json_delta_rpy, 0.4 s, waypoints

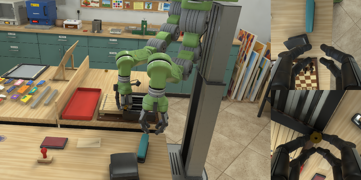R 395 299 88, 0 -1 -100, -46 89 -1, 24, tips 18 -19 146, 18 21 146, -18 7 147, -18 -7 147. L 264 585 172, 0 0 -100, -100 10 0, 18, tips 19 17 147, 18 -17 146, -18 -17 146, -18 17 146. Base. Camera 345 1278 677, -1 -90 -45, -100 -2 6

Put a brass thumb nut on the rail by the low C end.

{"right": {"position": {"x": 0.2, "y": -15.4, "z": 0.7}, "rotation": {"roll": 0.4, "pitch": 0.0, "yaw": -52.0}, "grip": 0.08, "thumb": {"thumb_x": 0.0, "thumb_y": 5.3, "thumb_z": -1.0}, "index": {"index_x": 0.0, "index_y": -3.8, "index_z": -0.9}, "middle": {"middle_x": 0.0, "middle_y": -1.0, "middle_z": -0.4}, "ring": {"ring_x": 0.0, "ring_y": 1.0, "ring_z": -0.4}}, "left": {"position": {"x": -0.7, "y": 0.3, "z": 0.0}, "thumb": {"thumb_x": 0.0, "thumb_y": 0.3, "thumb_z": -0.1}, "index": {"index_x": 0.0, "index_y": -0.5, "index_z": -0.1}, "middle": {"middle_x": 0.0, "middle_y": 0.0, "middle_z": -0.1}, "ring": {"ring_x": 0.0, "ring_y": 0.8, "ring_z": 0.2}}, "base": {"forward": 0.5, "left": -0.2, "turn_left": 0.0}}
